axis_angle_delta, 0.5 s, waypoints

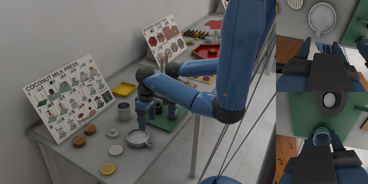R 375 -6 57, 0 0 -100, 40 -91 0, 51. L 381 201 127, 1 0 -100, 3 -100 0, 66. Base. Camera -89 854 788, 52 -67 -54, -81 -59 -6

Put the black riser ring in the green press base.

right position: -0.1 -0.1 -1.4; gripper: 4.8
left position: 0.0 0.0 0.0
base: 0.0 0.0 0.0
